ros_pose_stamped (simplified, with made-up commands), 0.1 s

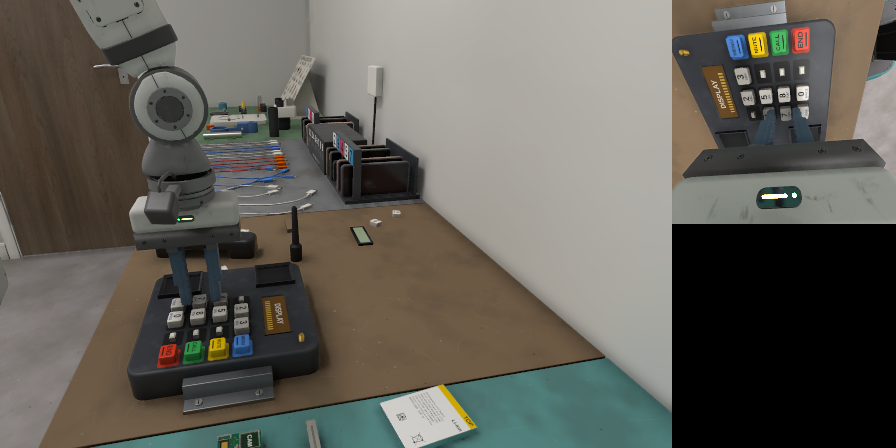R 410 -36 56, 1 0 -100, -97 24 -1, 24. Base. Camera 370 -506 339, 39 83 -40, 90 -43 0
pose: {position: {x: 0.4100, y: -0.0360, z: 0.0563}, orientation: {x: -0.618, y: 0.786, z: -0.002, w: 0.004}}
gripper: {position: 0.0239}
base: {forward: 0.0000, left: 0.0000, turn_left: 0.000}

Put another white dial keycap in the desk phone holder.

pose: {position: {x: 0.4074, y: -0.0354, z: 0.0539}, orientation: {x: -0.619, y: 0.785, z: -0.001, w: 0.003}}
gripper: {position: 0.0300}
base: {forward: 0.0001, left: 0.0000, turn_left: 0.000}
